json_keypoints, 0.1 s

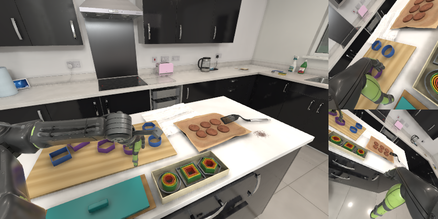R 448 -230 1198, 0 0 -100, 76 65 0, 96, tips 15 -12 123, 21 106 124, 4 106 125, -13 107 122, -28 104 102. L 396 346 1033, -1 0 -100, -88 -47 1, 77, tips 15 -1 124, 24 -92 125, 6 -93 125, -10 -40 66, -22 -39 60. Base. Camera 100 48 1440, 76 46 -46, 52 -86 0
{"right": {"points": [448.5, -230.1, 1317.8, 404.2, -267.2, 1197.7, 492.6, -192.1, 1197.9], "thumb": [14.9, -12.1, 123.1], "index": [21.1, 105.7, 124.2], "middle": [4.0, 106.3, 125.3], "ring": [-12.5, 106.7, 121.6], "little": [-28.1, 104.4, 102.2]}, "left": {"points": [397.3, 346.2, 1153.0, 353.1, 323.5, 1033.5, 438.3, 369.3, 1032.5], "thumb": [14.6, -0.9, 124.3], "index": [23.9, -92.4, 125.3], "middle": [6.3, -92.8, 125.4], "ring": [-10.2, -40.5, 65.8], "little": [-21.6, -38.7, 59.8]}, "base": [0.0, 0.0, 0.000]}

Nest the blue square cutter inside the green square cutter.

{"right": {"points": [448.6, -230.3, 1317.7, 404.2, -267.3, 1197.6, 492.6, -192.3, 1197.8], "thumb": [14.9, -12.0, 123.1]}, "left": {"points": [393.8, 399.0, 1153.0, 352.4, 370.8, 1033.7, 431.6, 426.9, 1032.4], "thumb": [14.6, -0.8, 124.3], "index": [23.9, -92.6, 125.3], "middle": [6.3, -93.0, 125.4], "ring": [-10.2, -40.0, 65.9], "little": [-21.1, -38.9, 59.1]}, "base": [-0.2, -0.1, 0.000]}
